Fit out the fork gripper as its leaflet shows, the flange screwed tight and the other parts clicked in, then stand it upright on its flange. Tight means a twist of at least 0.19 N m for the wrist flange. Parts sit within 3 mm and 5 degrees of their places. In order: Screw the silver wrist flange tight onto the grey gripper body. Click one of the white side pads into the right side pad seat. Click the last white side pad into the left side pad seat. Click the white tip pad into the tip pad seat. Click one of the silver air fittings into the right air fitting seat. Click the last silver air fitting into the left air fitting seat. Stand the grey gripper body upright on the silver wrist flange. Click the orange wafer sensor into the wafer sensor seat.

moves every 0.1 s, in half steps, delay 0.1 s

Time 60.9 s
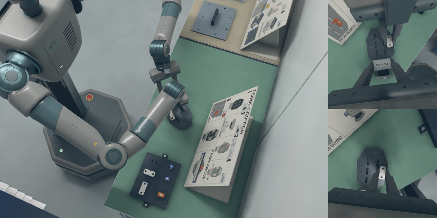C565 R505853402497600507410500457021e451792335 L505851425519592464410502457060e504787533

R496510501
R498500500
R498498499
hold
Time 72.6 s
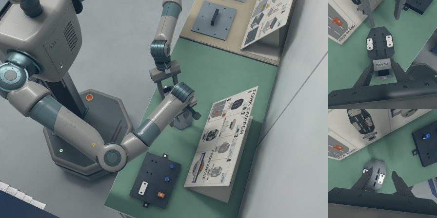C565 R511840386498600505420501439070e450782326 L505851425517592464410500456060e504787533

R434496378498470500500
R432496379498470499500
R432496381498472499500
R432496381498472499500
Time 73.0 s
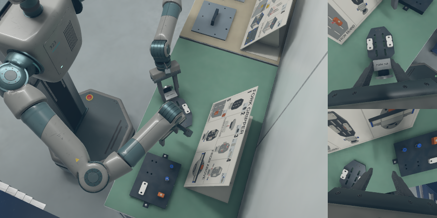C565 R500839365498600503432501426070e435780309 L505851425517592464410500456060e504787533

R432496381498472499500
R434494378498470499500
R434494380498470499500
R434494380498472499500
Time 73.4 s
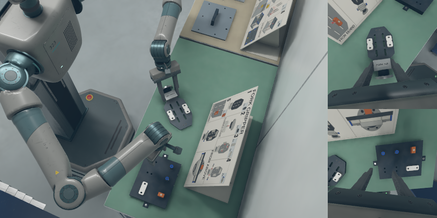C565 R489839343499600502447501415070e418777296 L505851425517592464410500456060e504787533

R433494382498472499500
R435494382498472499500
R446504402498476500500
R461520433498484500500
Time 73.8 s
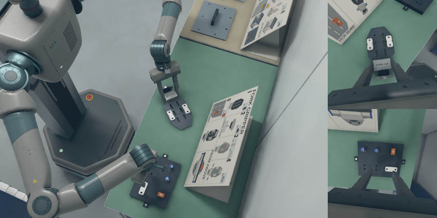C565 R478838323500600501461501408070e401773288 L505851425517592464410500456060e504787533

R479524466
R491516488
R497504497500498500500
hold
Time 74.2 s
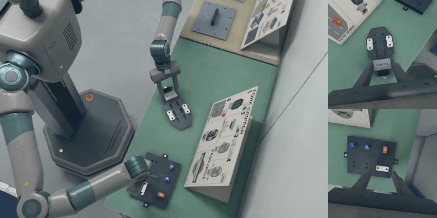C565 R476842318500600500465500406070e397774286 L505851425517592464410500457060e504787533

hold
R499502502
R501520504
R501540504
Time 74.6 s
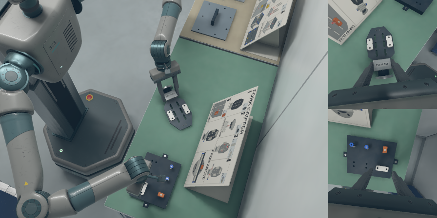C565 R476843318500600500465500406070e397774287 L505851425517592464410500456060e504787533

R501552504
R500552502498500499500
R499536502
R498520500
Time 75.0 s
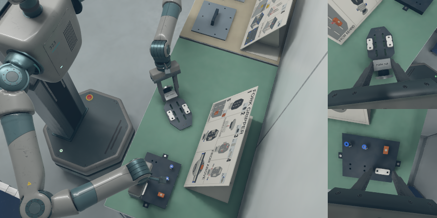C565 R477851319500600500465500406070e397777287 L505851425517592464410500457060e504787533

R498506500
R498502500500500500460
R499498502500500500460
R499498502500500500460
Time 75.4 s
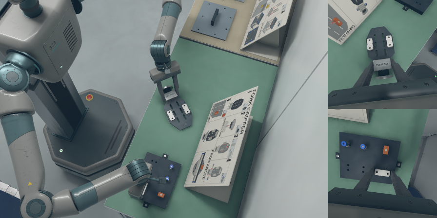C565 R477853318500600500465500406053e397779288 L505851425517592464410500456060e504787533

R499498502500500500490
R499494502500500500490
R499472502500500500490
R501448506500502500500
R512430524500508500500
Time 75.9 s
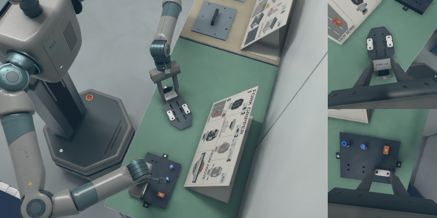C565 R477851319500600500465500406053e397777288 L505851425517592464410500456060e504787533

R528430549500514500500
R549452583502524501500e583494527
R565476606503532503500
R574494620503536503500
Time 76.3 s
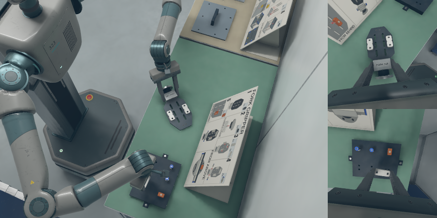C565 R482841328500600501456500410053e408776291 L505851425518592464410500456060e504787533

R575498624503536503500
R575500626502536501500
R575500624502536501500
R575500624502538501500
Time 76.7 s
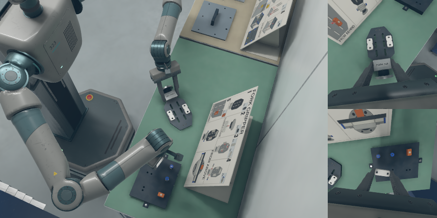C565 R495841349497600503437500422053e428780303 L505851425517592464410500457060e504787533

R575500624502538501500
R575498624502538501500
R575498624502536500500
R575498624502536500500
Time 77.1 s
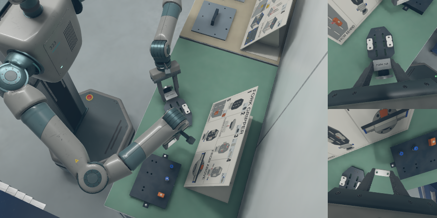C565 R508841370496600505421500438053e444782320 L505851425517592464410500457060e504787533

R572502619502536500500
R555514592502528500500
R535526560502518500500
R515524527
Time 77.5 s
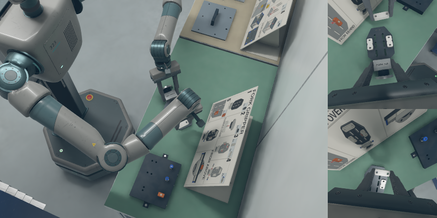C565 R520843390496600506411499455053e455784335 L505851425517592464410500457060e504787533

hold
hold
hold
hold
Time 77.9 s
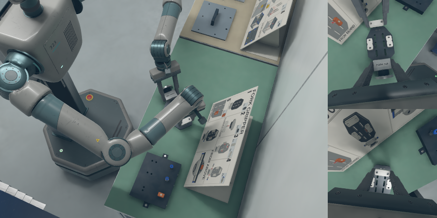C565 R522846392497600507410500457053e455785336 L505851425517592464410500456060e504787533

hold
hold
R497498495
hold
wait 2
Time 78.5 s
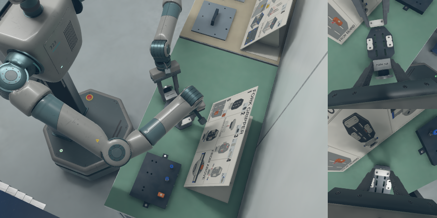C565 R521846391497600507410500457053e455785336 L505851425517592464410500456060e504787533

hold
R496512501
R494528501
R495538503
R495538503
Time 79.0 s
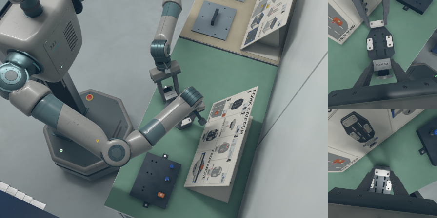C565 R521849391497600507410500457053e455787336 L505851425517592464410500456060e504787533

R497532503
R496528501
R498522500
R496522501500502500500
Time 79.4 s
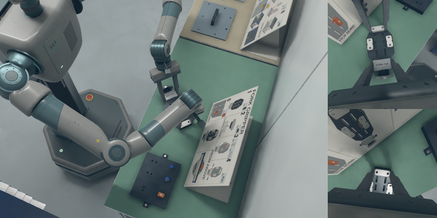C565 R521854392497600507410500457053e454789337 L505851425517592464410500456060e504787533

R496524501
R496522501
R496510499
R496502499
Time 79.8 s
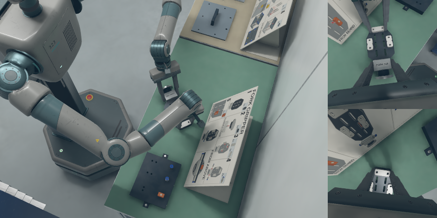C565 R521854392497600507410500457053e454789338 L505851425517592464410500456060e504787533

R496500499
R496498499
hold
hold
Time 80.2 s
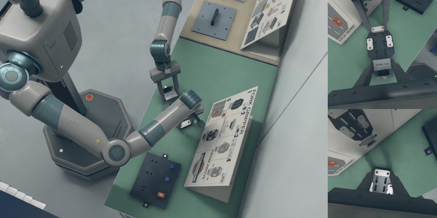C565 R521854392497600507410500457053e454789337 L505851425517592464410500457060e504787533

R496498499498500500514
hold
hold
R498498500
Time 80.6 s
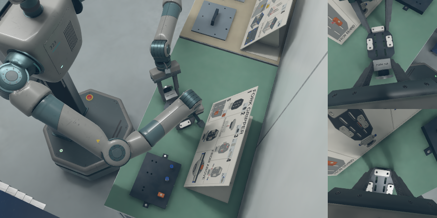C565 R521854392497600506410500457067e454789337 L505851425517592464410500457060e504787533

R498486500
R498464499
R497440486500496498469
R490424467497488495500
R481428437491474490500 L496498499500500500540
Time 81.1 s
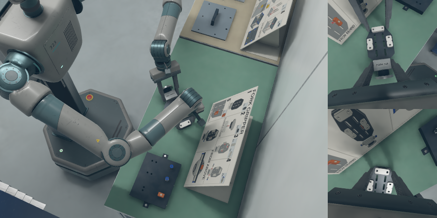C565 R521848391497600506410500456046e454785335 L505851425517592464410500457060e504787533

R469446405486460485500 L496498499500500500540
R459466380481450480500 L496498499500500500540
R456476369478446478500 L498500499500500500527
R456476369478444478500 L499500496507500502500
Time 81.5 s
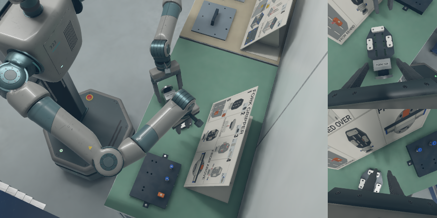C565 R517840377505600499421503439036e449780324 L505851425517592464410500457105e504787533

R455476371478444478500 L501502494516500506500
R457478373478444478500 L503504489528500512500
R457482374478444478500 L506506484542500519500
R465498395481454482500 L508506482551500525500
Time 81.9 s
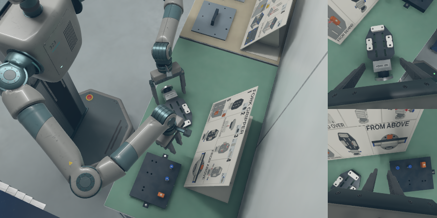C565 R509836352523597489450503414036e427775301 L506852424513596474410500457126e508784523

R476522436489470488500 L507506480558500527500
R487534472 L507508480560500527500
R497526495 L507510480557500525500
L506508482551500523500
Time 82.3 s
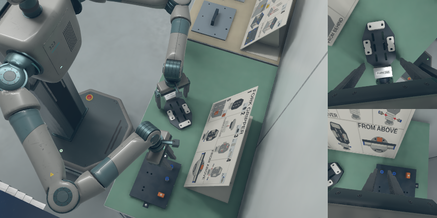C565 R506839340532594488466500406036e418776296 L507854420496600507410500457126e512780497

L503506487539500517500
L502502493525500510500
L500500498514500505500
hold
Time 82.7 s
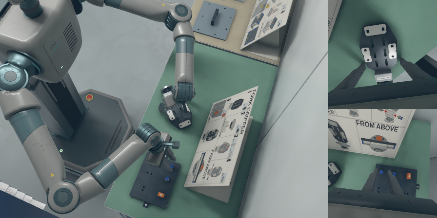C565 R506840340532594488466500406036e418776296 L508855417485595529410499456126e510779481

R499498504
hold
hold
hold
hold
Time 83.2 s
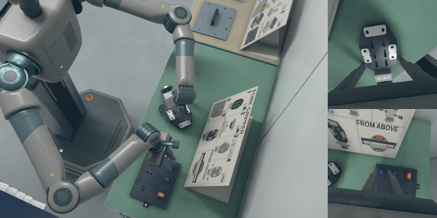C565 R506840340532594488465500406036e418776296 L508855417485594530410500457126e510779481

R499498506 L501500504
hold
L501500504
hold
hold
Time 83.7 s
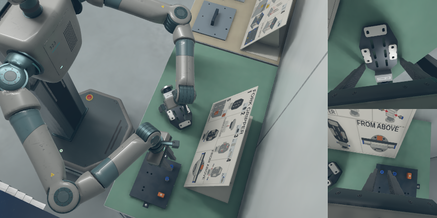C565 R506840341532594488465500406036e418776296 L509855417485594530410500457126e510779481

R495520503 L499498502500500500460
R491542504e497516503 L499498502500500500460
R495556503 L499498502500500500460
R502552500500500498500 L499498502500500500490
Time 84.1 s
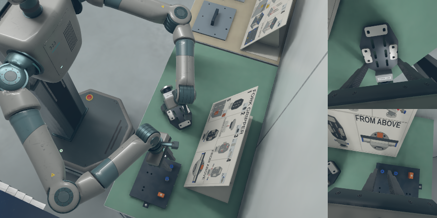C565 R505846341531594488466500406036e417778296 L509855417485594530410500456105e510779481

R506536501 L499498502500500500490
R504522499 L499494502500500500490
L499476504e507470496
R499500502500500500464 L499452504496500501500e514450507
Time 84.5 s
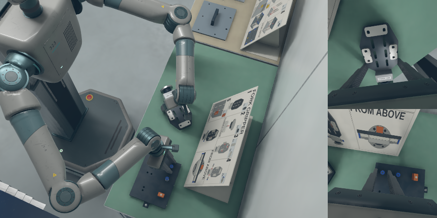C565 R506851341532594488466500406036e417781297 L509855417485594530410500457105e511779481

L500432498485494506500e518446531
R497496503 L496424491470486513500
L494436485458476522500
L493450481448472531500
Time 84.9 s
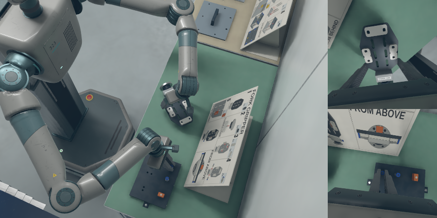C565 R506851341532594489466500406013e417781297 L508844416478596516413488452105e513772490

L495462479442470534500
R499494502 L495462479440468535500
R499476502 L497460478440468535500
R499452502 L496458476440468535500
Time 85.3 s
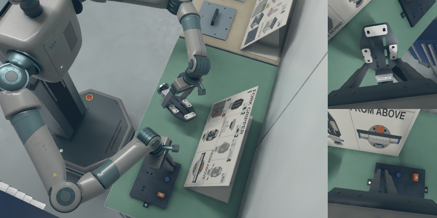C565 R506851341532594488466500406013e417781297 L507839412461590482427458447105e512777505

R497424505 L499458478440468535500
R496408509498496499500 L499458478440468535500
R494396526498490499500 L501460479440468535500
R492392545498480499500 L501462479440468535500
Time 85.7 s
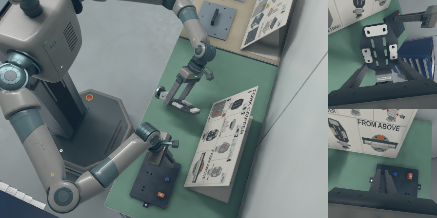C565 R506836342533594488468500405013e418774296 L507832408451565441451424457105e504792525

R489392566498470499500e530448505 L504466481440468535500
R489396581498464499500e535444508 L506466484440468535500
R487398592495460497500e540446513 L509466486440468535500
R486402596497458497500 L509468487442470534500
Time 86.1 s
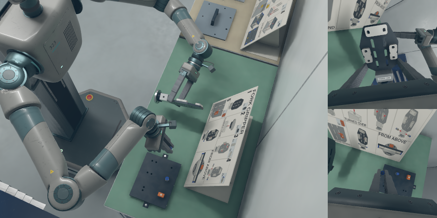C565 R504818355536593493487498401013e423765297 L508827404456529415474405481105e492808534

R484410603497458497500 L508472490451474528500
R481424609497458497500 L504478493464480521500
R480442614497462497500 L501486498479488513500
R480460614497464497500
